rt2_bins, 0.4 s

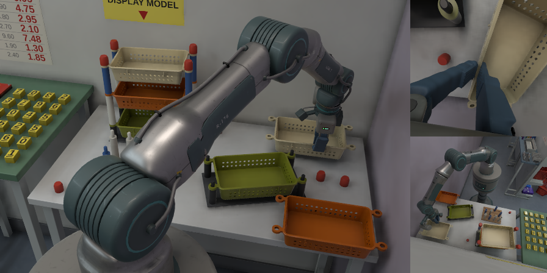R 756 -165 61, 12 4 -99, 96 26 12, 4. Base. Camera -328 -318 849, 73 35 -59, 45 -89 1

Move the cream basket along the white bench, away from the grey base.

0 147 101 130 128 124 126 255 128 128 128
